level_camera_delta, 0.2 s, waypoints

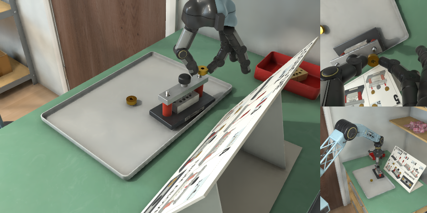R 104 419 675, -1 100 -1, 97 1 26, 21, tips 0 -24 175, 30 95 176, 0 20 178, -30 98 176. Camera 538, 0 63 78, 100 0 0

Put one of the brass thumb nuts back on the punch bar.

R497501512500500500485t500513495i500500500m500479491r500500500
